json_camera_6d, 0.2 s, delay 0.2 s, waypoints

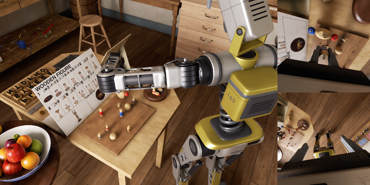R 391 -423 1095, 0 73 68, 96 -18 20, 110. L -119 -20 1295, -1 73 69, 85 36 -38, 25. Base. Camera 983, 0 -73 -68
{"right": {"position": [0.391, -0.423, 1.095], "rotation": [-0.268, -0.658, 0.704, 0.963, -0.181, 0.198], "gripper": 0.110}, "left": {"position": [-0.119, -0.020, 1.295], "rotation": [0.525, -0.581, 0.622, 0.851, 0.364, -0.378], "gripper": 0.025}, "base": [0.000, 0.000, 0.000]}

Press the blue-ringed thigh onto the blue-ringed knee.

{"right": {"position": [0.391, -0.423, 1.095], "rotation": [-0.268, -0.658, 0.703, 0.963, -0.181, 0.198], "gripper": 0.110}, "left": {"position": [-0.012, -0.115, 1.269], "rotation": [0.530, -0.575, 0.623, 0.848, 0.366, -0.384], "gripper": 0.000}, "base": [0.000, 0.000, 0.000]}
